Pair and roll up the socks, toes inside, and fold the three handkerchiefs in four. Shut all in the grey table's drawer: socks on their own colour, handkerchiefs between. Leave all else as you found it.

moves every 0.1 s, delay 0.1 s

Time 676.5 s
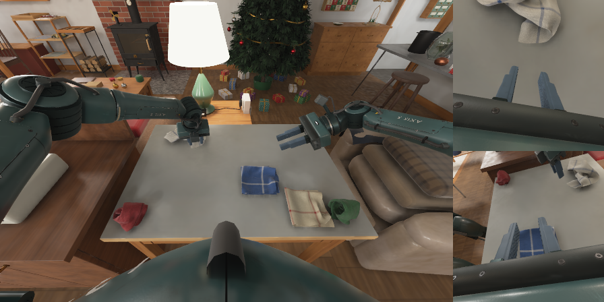C545 R541587347410543498498500600032e618545281 L468618379492593536598500522034e426536308 E500545

R489502502500501513500 L489511512505497501500
R490501502500501510500 L491509509505498501500
R492501501500501508500 L493507507503498501500
L497504504
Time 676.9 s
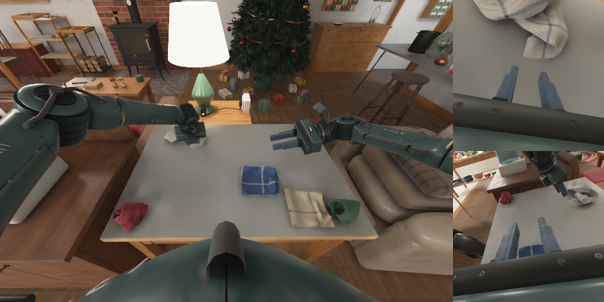C545 R536588348403525499499500600032e616551282 L463623384489590543597500526034e427539308 E500545

L500501501501500500500
R500499500 L500500500
hold
L500501501
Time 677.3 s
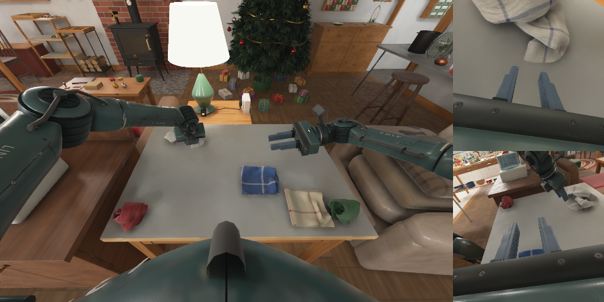C545 R535588348402521500500500600032e616553282 L462624385488589544596500526034e427540309 E500545

L499504506501500500500
L499507512502501500500
L498510516502502500500
L497512517503502500500
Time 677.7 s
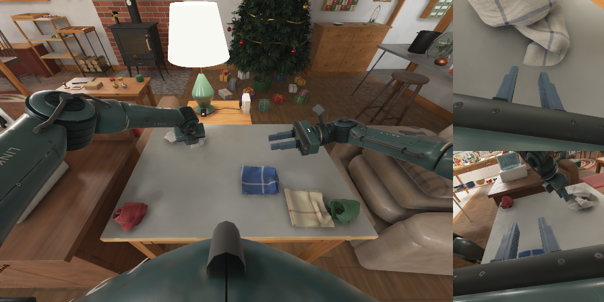C545 R535588348402521500500500600032e616553282 L462625388488588545597500526034e429542309 E500545

L498513515503501500500
L498513512
L499512508501501500500
L499511505
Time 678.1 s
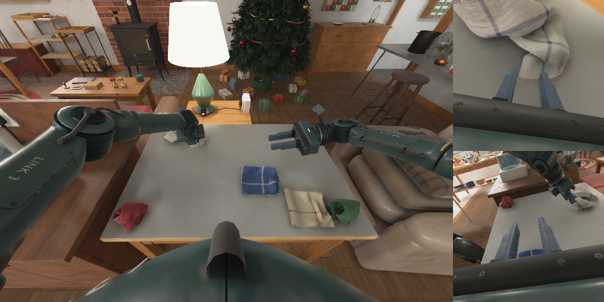C545 R535588348402521500500500600032e616553282 L461631394489587548597499524034e434550309 E500545

L500510503
L500509501
L500507501
L500506500
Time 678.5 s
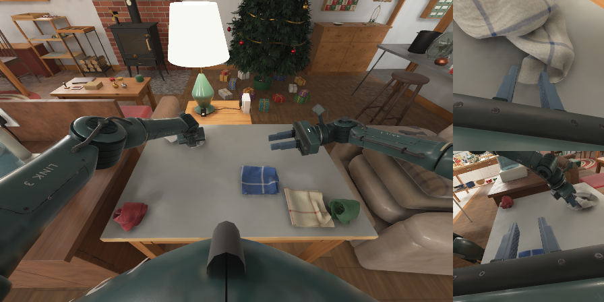C545 R535588348402521500500500600032e616553282 L460635396490587549597499523034e437554308 E500545

L500504500
L500502501
hold
hold
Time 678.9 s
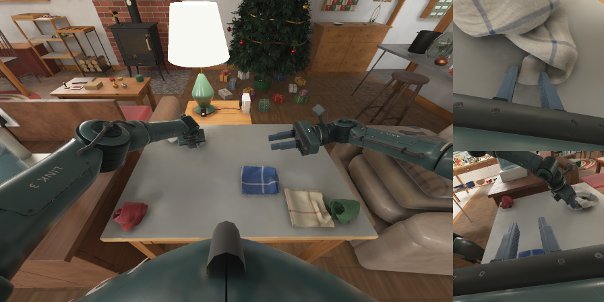C545 R535588348402521500500500600032e616553282 L461637396490587549597499523034e439556308 E500545

hold
L500501500
L500502500
hold
hold
L500502499500500500493
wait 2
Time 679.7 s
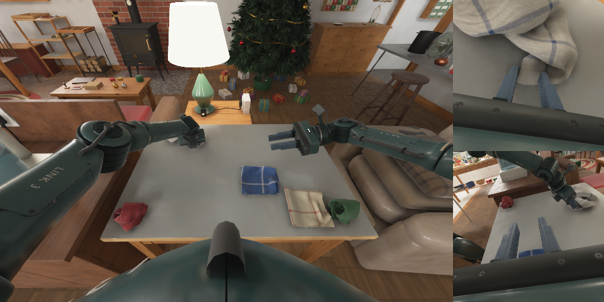C545 R535588348402521500500500600032e616553282 L461637396490586549597498523033e439556308 E500545

L499502500500499500493
hold
L499502499499500501493
hold
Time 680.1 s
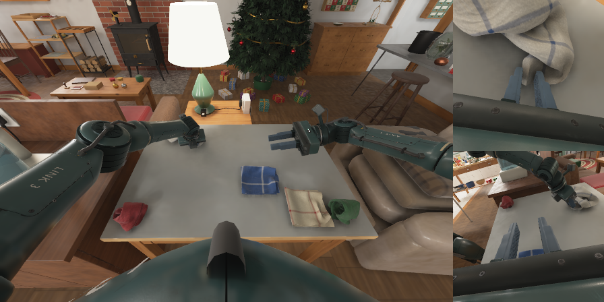C545 R535588348402521500500500600032e616553282 L461637396490586550597498524020e439556308 E500545

L499502500500500500495
L499502500500500500500
L499502499499500500497
hold
